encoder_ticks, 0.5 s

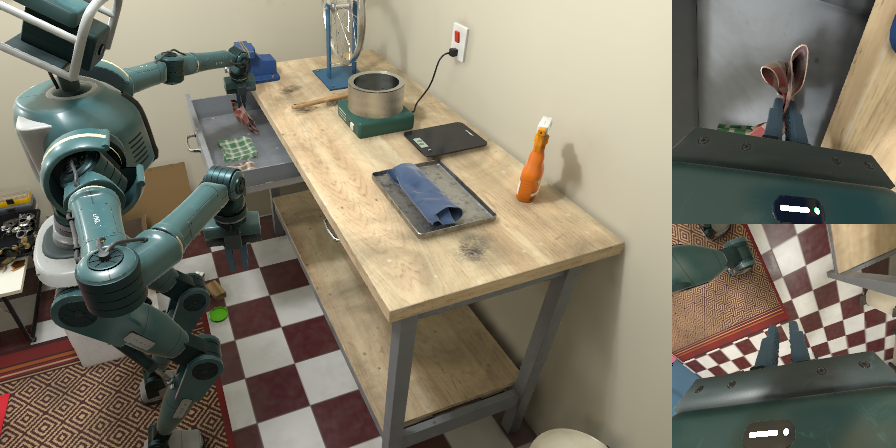R joints 116 87 -117 140 -91 88 -28, 283 -314 922, 0 0 -100, 98 -18 0, 16. L joints 76 54 -86 23 -99 73 -119, 483 692 836, 0 24 -97, 100 0 0, 6. Torso joints 360. Base. Camera 214 -1145 1647, 26 75 -61, 94 -34 -1
3365,3043,712,3636,1018,3050,1731,16,2918,2662,1064,2305,925,2877,694,6,360,0,0,2048

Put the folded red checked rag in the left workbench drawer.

3365,3043,712,3635,1018,3050,1731,16,2883,2738,1062,2436,926,2858,757,6,360,0,0,2048
